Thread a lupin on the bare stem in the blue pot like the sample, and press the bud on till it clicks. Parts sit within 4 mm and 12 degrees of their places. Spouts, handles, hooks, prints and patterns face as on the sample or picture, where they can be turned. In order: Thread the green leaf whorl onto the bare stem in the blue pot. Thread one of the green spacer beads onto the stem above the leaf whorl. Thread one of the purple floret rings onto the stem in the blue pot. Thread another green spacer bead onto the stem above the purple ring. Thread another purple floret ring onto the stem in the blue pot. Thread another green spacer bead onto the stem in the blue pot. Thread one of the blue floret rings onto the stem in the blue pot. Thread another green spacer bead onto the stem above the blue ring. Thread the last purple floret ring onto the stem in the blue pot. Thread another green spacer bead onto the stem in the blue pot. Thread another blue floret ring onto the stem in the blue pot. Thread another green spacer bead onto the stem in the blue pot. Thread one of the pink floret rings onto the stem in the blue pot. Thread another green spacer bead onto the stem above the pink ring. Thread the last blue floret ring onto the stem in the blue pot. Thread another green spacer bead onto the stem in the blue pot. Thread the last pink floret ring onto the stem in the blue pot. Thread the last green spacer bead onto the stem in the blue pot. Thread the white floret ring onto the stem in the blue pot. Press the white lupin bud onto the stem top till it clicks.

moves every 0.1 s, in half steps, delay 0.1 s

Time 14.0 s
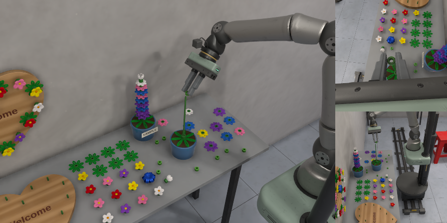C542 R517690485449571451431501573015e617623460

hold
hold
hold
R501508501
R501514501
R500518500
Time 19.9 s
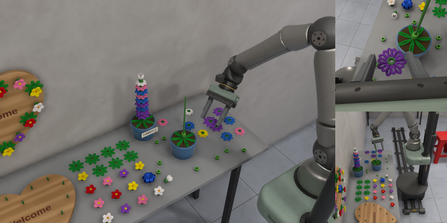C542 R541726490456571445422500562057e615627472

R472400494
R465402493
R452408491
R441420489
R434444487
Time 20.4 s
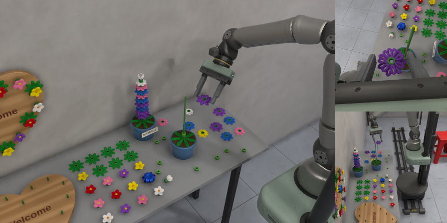C542 R532698488456571445422500562057e619623463

R434470487499502501500
R448490490
R466500494
R483502497
R496502499
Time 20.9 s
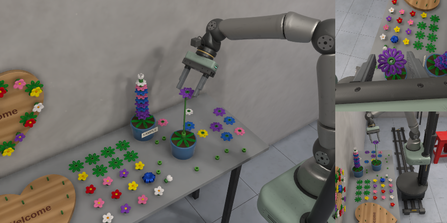C542 R517690485456571445422500563057e613625466

hold
hold
R501506501
R501514501
R500518500
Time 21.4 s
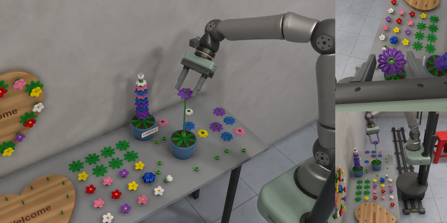C542 R516691485456571445422500563057e613625466

R500522500
R500536500
R500554500
R500570500
R500582500
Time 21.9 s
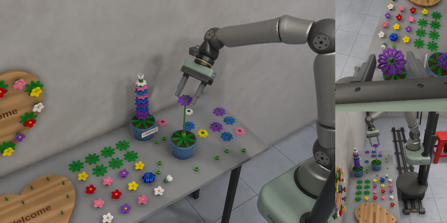C542 R516700485456570445422500563057e611626468

R500588500
R500586500
R501584501
R501584501
R500570500
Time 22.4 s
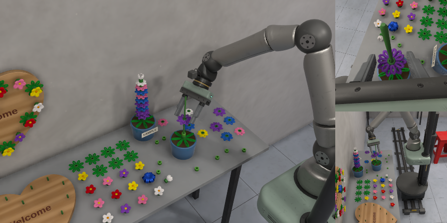C542 R516723485456570445422500563057e605631477

R500554500
R500538500
R500524500500500500510
hold
hold
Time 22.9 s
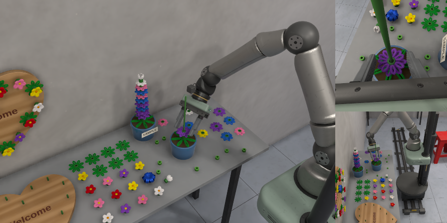C542 R516737485456570445422500563066e601636483

hold
hold
hold
R511492511
R525484523
R548486523
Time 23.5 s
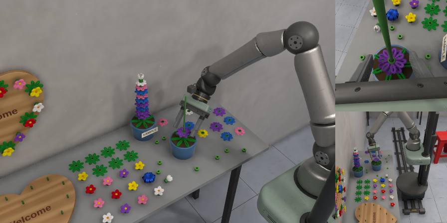C542 R517737486456571445422500563067e601635483

R568496511
R583514487
R588532463501500499460
R582550449
R572562448
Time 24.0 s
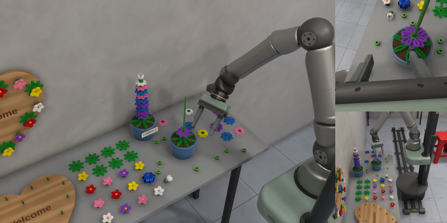C542 R536738485455571445422500563065e610630479

R554570458
R535570470
R517554483
R507534493
R501516499
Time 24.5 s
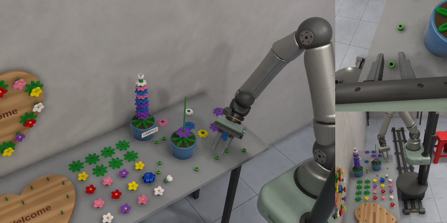C542 R549755475456571445422500563027e610633485

hold
hold
R500510503
R500522503
R500522500
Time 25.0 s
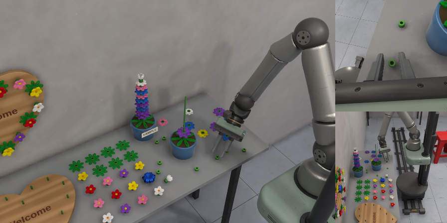C542 R549758475456571445422500563027e609635487

R500518500
R500512500
R500506500500500500484
R500500500
R500498500
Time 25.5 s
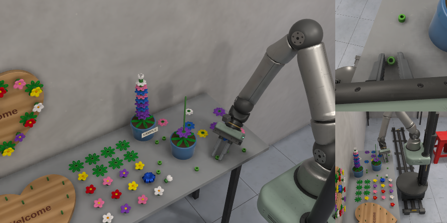C542 R549763475456571445422500563015e607638491

hold
R500496500500500500495
R499484501
R499466501
R494436500500502500500
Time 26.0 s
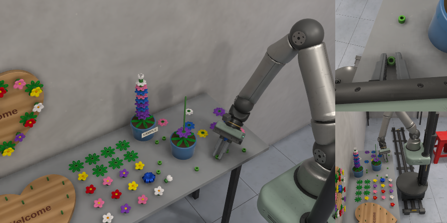C542 R549761475456571445422500563015e608637489

R490410501499504501500
R486398503499504501500
R482396507500504500500
R477394506500504500500
R475394506499506501500
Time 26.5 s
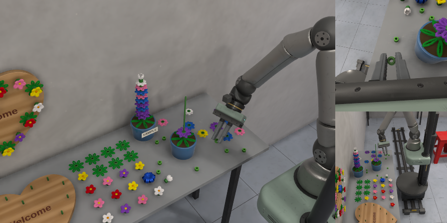C542 R546737476454571447424500565015e617625470

R472396508499506501500
R469398508500506500500
R463400511500506500500
R456402513499506501500
R446412517499506501500
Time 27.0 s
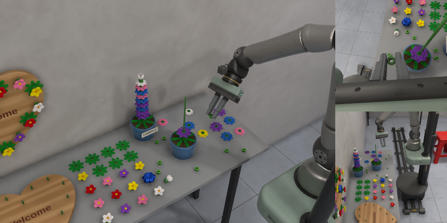C542 R538708479451571450428500570015e624621455

R435422520500506500500
R429446523500504500500
R431470521
R446490517499502501500
R466500508
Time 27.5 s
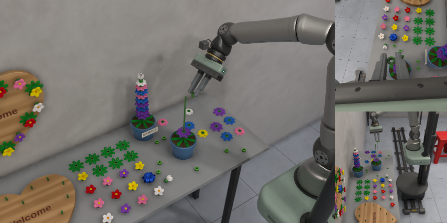C542 R521690484449571451431500572015e619622460

R484502504
hold
hold
R501508501
R501514501
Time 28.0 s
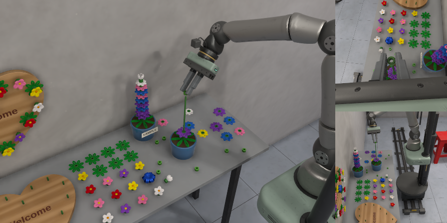C542 R516690485449571451432500573015e617623462

R501520501
R500526500
R500546500
R500568500
R500584500
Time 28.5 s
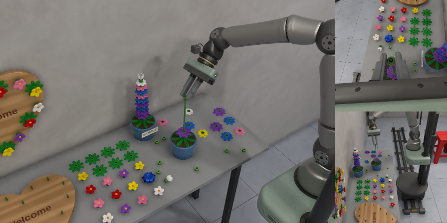C542 R516698485449571451432500573015e615624465

R500594500
R500598500e479520544
R500596500
R501584501
R500570500
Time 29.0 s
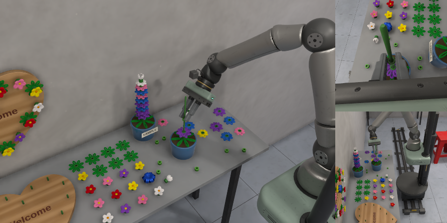C542 R516723485448570451432500573015e609629475

R500548500
R500528500500500500511
R501512499
R500504500
hold
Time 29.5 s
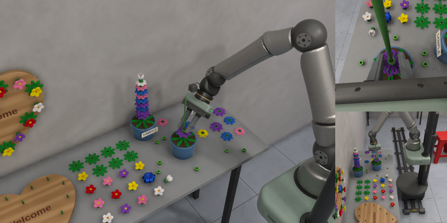C542 R516735485449570451431500573026e605633481

hold
R510492510500500500537
R523484523
R542484542500498500500
R561490558500494500500
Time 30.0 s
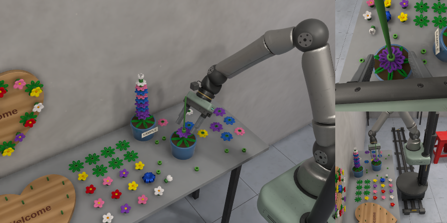C542 R519733488448571451432500573063e607632481

R571508565500492500500
R572526567500492500500
R571540565500490500500
R568548559500490500500
R565558557501492499500
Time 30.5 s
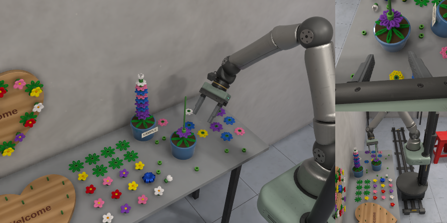C542 R537737505452570448426500568063e612635488

R562564551501492499500
R552564541500492500500
R538558533500494500500
R521544518
R510528507
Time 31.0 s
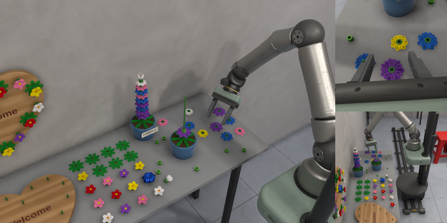C542 R552754518456570445422500562063e614644502

R503514500
R500504500
hold
hold
R500510500
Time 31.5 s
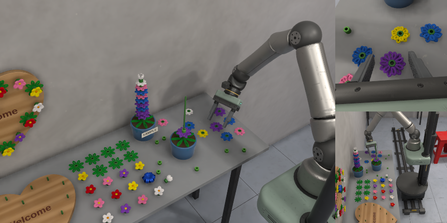C542 R553758519456571445422500562063e614646505

R499520501
R499522501
R500518500
R500512500
R500506500500500500489
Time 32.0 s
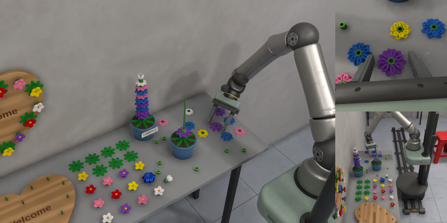C542 R553762519456571445422500562063e613649507

hold
R500498500
hold
R500496500
R499486499
R497468497
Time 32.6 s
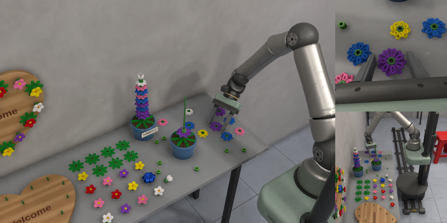C542 R553762519456571445422500562057e613649507

R493440493500500500494
R487416487
R482406482
R476404479
R472404475
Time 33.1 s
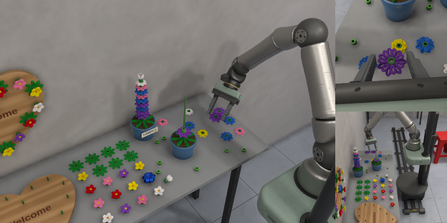C542 R551744516456571445422500562057e615639496

R469404472
R467406470
R465408467
R460412466
R458414463
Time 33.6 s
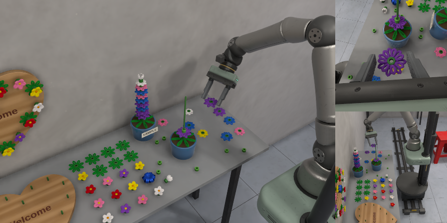C542 R542718508456571445422500562057e617629480

R455416460500502500500
R453422456
R445430450
R439440448
R442460448
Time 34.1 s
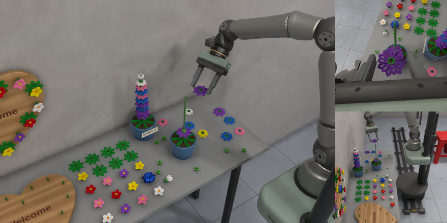C542 R529696496456571445422500563057e617625469

R446478452499500501500
R460494466
R477502480
R490502490
hold
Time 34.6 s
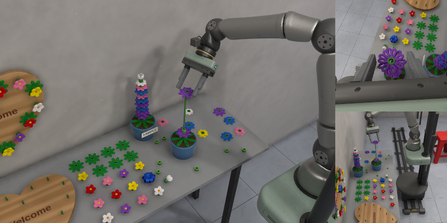C542 R517690485456571445422500563057e614625467

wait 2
R500500500
R500502500
R500508500
R500514500
R500518500
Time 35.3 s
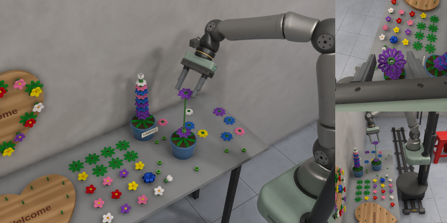C542 R516690485456571445422500563057e614625467

R500524500
R500544500
R500564500
R500578500
R500588500
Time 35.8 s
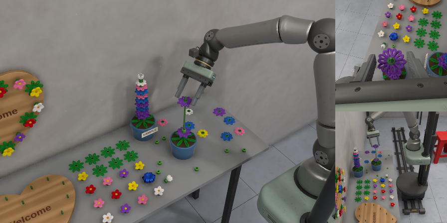C542 R516701485456571445422500563057e612627470

R500592500e483520540
R501590501
R501580501
R500566500
R500544500
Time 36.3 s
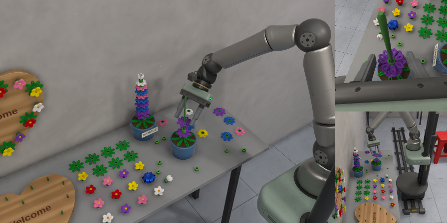C542 R516725485456571445422500563057e606632480

R500526500500502500510
R500512500
hold
hold
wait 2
R511494511
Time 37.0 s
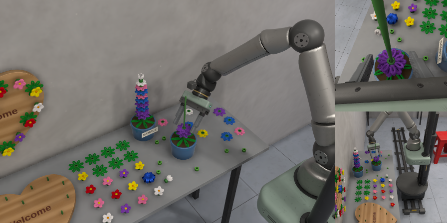C542 R516732485455571445423500563067e604634483

R523486523
R544486530
R564492530
R583510516
R592528496500498500460
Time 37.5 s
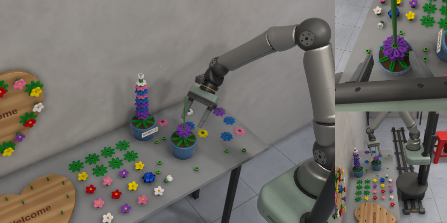C542 R526730491455571445423500563067e610632482

R593540483
R589550476
R582560475
R574566477
R557570483
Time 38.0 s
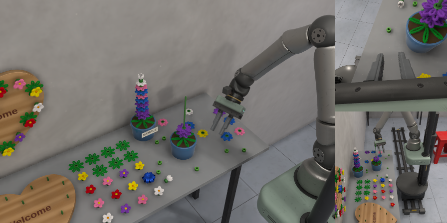C542 R550742487455570445422499563027e618629481

R540568489
R520550494
R508532497
R501516499
hold
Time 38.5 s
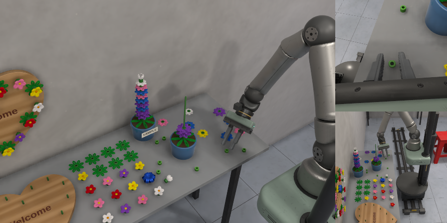C542 R560757484455570445422500563027e617635490

hold
hold
R499510501
R499520501
R500522500
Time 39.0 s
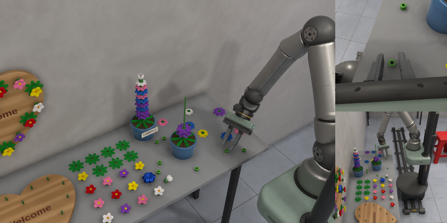C542 R560758484456571445422500563027e617636492

R500518500
R500512500
R500504500500500500484
hold
R500498500
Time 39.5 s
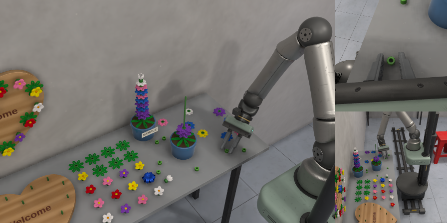C542 R560762484455571445422500563016e616638495

hold
R500498500500500500495
R500486500
R497470500
R492444500500502500500
